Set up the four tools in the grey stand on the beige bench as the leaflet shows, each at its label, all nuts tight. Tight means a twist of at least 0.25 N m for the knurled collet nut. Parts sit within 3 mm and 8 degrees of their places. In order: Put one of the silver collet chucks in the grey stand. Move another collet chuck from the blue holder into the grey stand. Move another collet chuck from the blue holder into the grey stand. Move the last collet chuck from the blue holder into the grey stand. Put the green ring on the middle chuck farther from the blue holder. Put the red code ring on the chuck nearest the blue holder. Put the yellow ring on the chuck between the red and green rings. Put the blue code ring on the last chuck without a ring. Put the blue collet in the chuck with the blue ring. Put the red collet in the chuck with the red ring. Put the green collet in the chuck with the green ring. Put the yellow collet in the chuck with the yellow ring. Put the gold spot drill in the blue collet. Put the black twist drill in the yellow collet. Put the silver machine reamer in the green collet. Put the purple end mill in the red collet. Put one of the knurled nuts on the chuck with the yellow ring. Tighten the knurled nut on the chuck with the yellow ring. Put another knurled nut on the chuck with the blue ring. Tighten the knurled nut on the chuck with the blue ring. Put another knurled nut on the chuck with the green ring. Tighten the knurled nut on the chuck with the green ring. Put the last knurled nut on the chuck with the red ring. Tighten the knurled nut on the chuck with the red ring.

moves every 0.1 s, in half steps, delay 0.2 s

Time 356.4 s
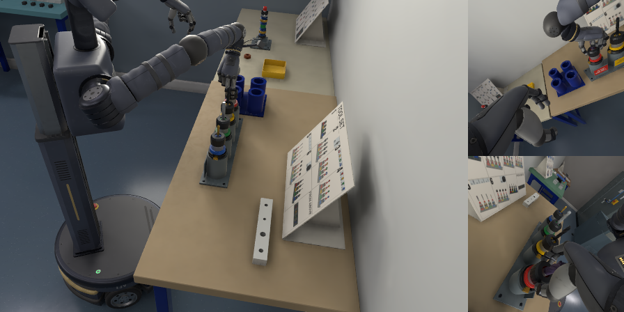C541 R518696574501600500479500402043t515517624i524575626m506575626r490543556l478542551e484636532 L464663637500600500400500495046t515484624i524423625m506422625r490460566l479461559e374645673

R498500501501474502500t500496500i500503500m500503500
R498500501501454502500t500493500i500508500m500507500r500499502l500499501e517496473
R498500501500432500500t500496500m500505500r500499506l501498503e529500456
R499500498500414500500i500504500r500499504l500498505e539510441
R500498500500402500500t500501500r500500503l500499505e537506433
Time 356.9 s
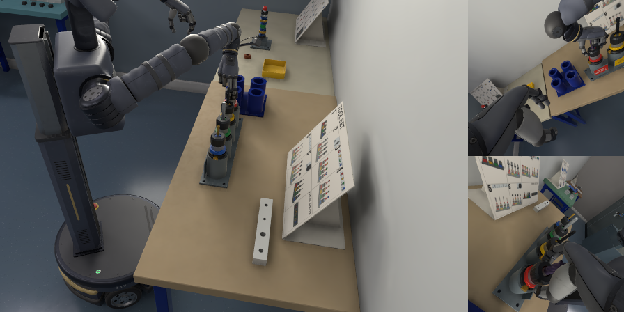C541 R518696574500600500509500400056t515511625i524582626m507582626r490541557l478541552e488635525 L464664638500600500400500495046t515484624i524423625m506422625r490460566l479461559e374646673

R501498502500398500500r500500502l500500503
R500500500500398500500e517470428
R499500498500398500500r500500502l501500502
R499500498500398500500r500500502
R499500498501398502500r500500502
